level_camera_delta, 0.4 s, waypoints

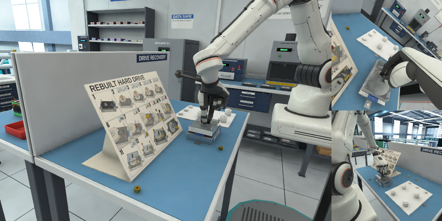R 189 295 819, 2 100 4, 46 -5 89, 7, tips 21 53 176, 33 81 178, 9 81 178, -15 61 79, -32 60 72. Base. Camera 369, 1 31 95, 100 -4 0

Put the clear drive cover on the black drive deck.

R500501500500500500502t500498500i501502500m500502500r500500500l501500501
